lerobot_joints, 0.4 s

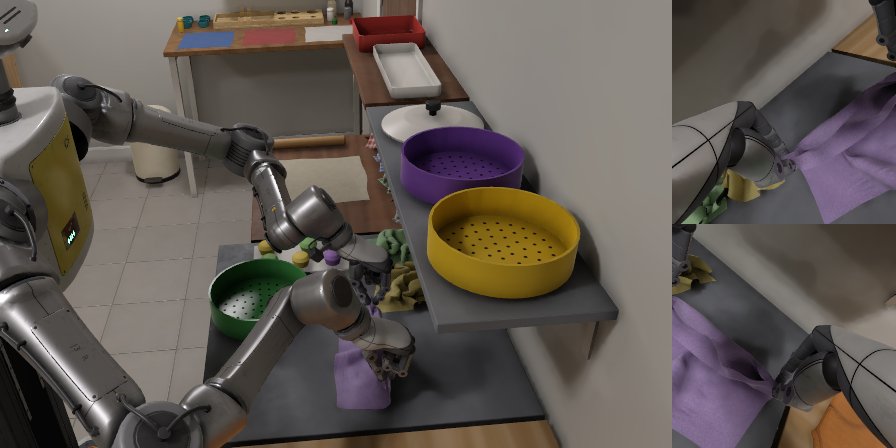R joints 43 51 -56 111 31 -71 63, 664 -208 79, 0 0 -100, 100 9 0, 0, tips 17 43 134, 19 59 135, 7 49 67, -11 47 60. L joints 58 30 -71 102 27 -80 79, 663 4 78, 0 0 -100, -100 9 0, 0, tips 18 -44 133, 18 -60 134, 7 -48 68, -12 -47 60. Torso joints 736. Base. Camera 524 -1027 919, 6 84 -54, 100 -9 -3
{"right_j1.pos": 43.0, "right_j2.pos": 50.5, "right_j3.pos": -55.8, "right_j4.pos": 111.2, "right_j5.pos": 31.0, "right_j6.pos": -71.4, "right_j7.pos": 62.7, "right_grip.pos": 0, "right_thumb_x.pos": 17.3, "right_thumb_y.pos": 42.9, "right_thumb_z.pos": 133.9, "right_index_x.pos": 19.1, "right_index_y.pos": 58.7, "right_index_z.pos": 134.7, "right_middle_x.pos": 7.3, "right_middle_y.pos": 48.8, "right_middle_z.pos": 67.4, "right_ring_x.pos": -10.7, "right_ring_y.pos": 47.0, "right_ring_z.pos": 60.1, "left_j1.pos": 58.3, "left_j2.pos": 29.6, "left_j3.pos": -71.0, "left_j4.pos": 101.8, "left_j5.pos": 27.5, "left_j6.pos": -80.3, "left_j7.pos": 78.7, "left_grip.pos": 0, "left_thumb_x.pos": 17.6, "left_thumb_y.pos": -44.4, "left_thumb_z.pos": 133.1, "left_index_x.pos": 17.5, "left_index_y.pos": -60.4, "left_index_z.pos": 134.0, "left_middle_x.pos": 7.3, "left_middle_y.pos": -48.3, "left_middle_z.pos": 67.6, "left_ring_x.pos": -11.5, "left_ring_y.pos": -46.9, "left_ring_z.pos": 60.0, "t1.pos": 735.6, "forward.pos": 0.0, "left.pos": 0.0, "turn_left.pos": 0.0}

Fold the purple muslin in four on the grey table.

{"right_j1.pos": 43.1, "right_j2.pos": 48.3, "right_j3.pos": -56.5, "right_j4.pos": 106.1, "right_j5.pos": 30.1, "right_j6.pos": -68.3, "right_j7.pos": 61.2, "right_grip.pos": 0, "right_thumb_x.pos": 18.3, "right_thumb_y.pos": 58.8, "right_thumb_z.pos": 127.8, "right_index_x.pos": 20.6, "right_index_y.pos": 44.6, "right_index_z.pos": 128.6, "right_middle_x.pos": 7.2, "right_middle_y.pos": 48.0, "right_middle_z.pos": 67.9, "right_ring_x.pos": -10.6, "right_ring_y.pos": 47.1, "right_ring_z.pos": 60.1, "left_j1.pos": 57.8, "left_j2.pos": 28.2, "left_j3.pos": -71.5, "left_j4.pos": 96.6, "left_j5.pos": 26.6, "left_j6.pos": -76.4, "left_j7.pos": 77.4, "left_grip.pos": 0, "left_thumb_x.pos": 18.5, "left_thumb_y.pos": -57.0, "left_thumb_z.pos": 128.3, "left_index_x.pos": 19.5, "left_index_y.pos": -47.7, "left_index_z.pos": 129.2, "left_middle_x.pos": 7.2, "left_middle_y.pos": -48.1, "left_middle_z.pos": 68.2, "left_ring_x.pos": -11.5, "left_ring_y.pos": -47.0, "left_ring_z.pos": 60.0, "t1.pos": 735.6, "forward.pos": -0.2, "left.pos": 0.0, "turn_left.pos": 0.0}
